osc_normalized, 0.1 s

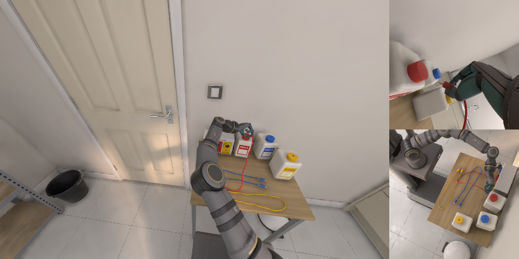R 608 -69 222, -8 -64 -76, 49 -69 53, 4, tips 13 27 104, 13 49 105, 6 37 53. Base. Camera 25 170 699, 78 10 -62, 13 -99 0

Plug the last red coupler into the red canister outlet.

[0.032, 0.003, 0.008, -0.027, 0.079, 0.079, 0.99, 0.000, 0.000, 0.000, 0.000, 0.000, 0.000, 0.000, 0.000, 0.000, 0.000, 0.000, 0.000]
